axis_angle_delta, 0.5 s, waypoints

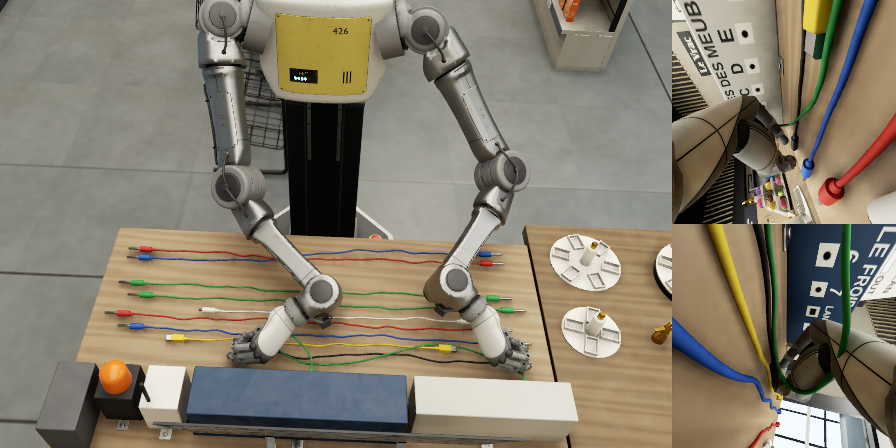R 707 -160 13, -15 -84 -52, 97 -23 9, 9, tips 16 33 134, 17 70 136, 7 47 80, -11 44 71. L 707 468 24, -2 86 -51, -100 -3 0, 10, tips 15 -32 135, 16 -69 136, 7 -47 80, -11 -43 71. Base. Camera 1385 49 1246, -65 0 -76, -3 100 3

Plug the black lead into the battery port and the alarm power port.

right position: -1.5 3.6 -0.2; rotation: -0.61 0.79 0.08 2.5; gripper: 1.1; thumb: -0.1 -0.3 0.1; index: -0.1 0.0 0.0; middle: 0.0 0.0 0.0; ring: 0.0 0.0 0.0
left position: 0.2 -0.7 -1.2; rotation: 1.00 0.00 0.02 2.4; gripper: 1.0; thumb: 0.0 0.0 0.0; index: 0.0 0.0 0.0; middle: 0.0 -0.1 0.0; ring: 0.0 0.0 -0.1
base: 0.0 0.0 0.0
